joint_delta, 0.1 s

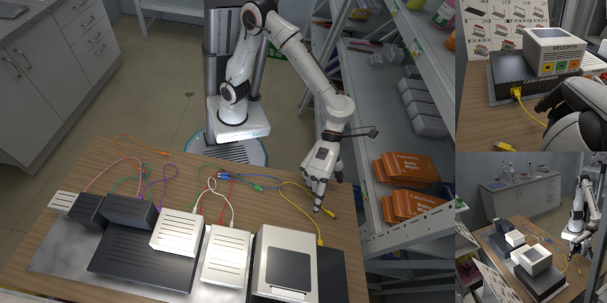R joints -31 5 113 -69 56 119, 638 196 86, 43 26 -87, 51 -86 0, 99, tips 21 -16 175, 21 148 176, 9 62 105, -14 57 94, -30 55 86. Torso joints 343. Base. Camera 866 -269 810, -54 18 -82, 23 97 5

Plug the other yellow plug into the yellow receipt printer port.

R500501501499499502483t500515502i500490502m499500500r500500500l500500500 B500500500
